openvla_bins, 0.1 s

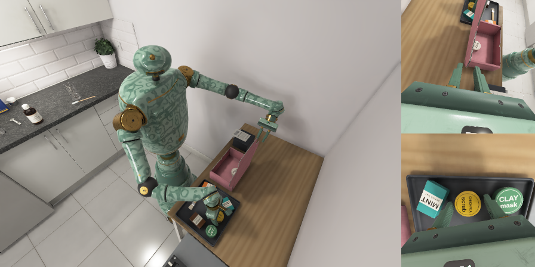R 93 431 944, 25 74 62, -38 67 -64, 70. L 364 35 1101, -43 90 12, -80 -44 42, 26. Base. Camera 1003, -1 -70 -71

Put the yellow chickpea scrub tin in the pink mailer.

128 128 128 128 128 128 163 128 128 128 128 128 128 61 128 128 128
